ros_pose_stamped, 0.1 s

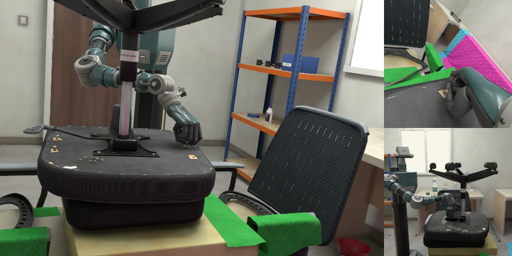R 375 408 818, 2 8 -100, 17 98 9, 0, tips 13 37 106, 22 53 108, 6 45 76, -10 41 68, -21 40 61. Camera 1526 888 1144, -91 -37 -21, -40 91 11
pose: {position: {x: 0.3748, y: 0.4085, z: 0.8183}, orientation: {x: 0.086, y: 0.995, z: 0.043, w: 0.007}}
gripper: {position: 0.0000}
thumb: {thumb_x: 0.0127, thumb_y: 0.0366, thumb_z: 0.1057}
index: {index_x: 0.0224, index_y: 0.0534, index_z: 0.1082}
middle: {middle_x: 0.0061, middle_y: 0.0450, middle_z: 0.0764}
ring: {ring_x: -0.0101, ring_y: 0.0410, ring_z: 0.0677}
little: {little_x: -0.0213, little_y: 0.0399, little_z: 0.0607}

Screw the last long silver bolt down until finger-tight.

pose: {position: {x: 0.3741, y: 0.4082, z: 0.8183}, orientation: {x: 0.086, y: 0.995, z: 0.043, w: 0.007}}
thumb: {thumb_x: 0.0176, thumb_y: 0.0386, thumb_z: 0.1046}
index: {index_x: 0.0200, index_y: 0.0503, index_z: 0.1062}
middle: {middle_x: 0.0061, middle_y: 0.0450, middle_z: 0.0756}
ring: {ring_x: -0.0102, ring_y: 0.0410, ring_z: 0.0679}
little: {little_x: -0.0207, little_y: 0.0400, little_z: 0.0599}
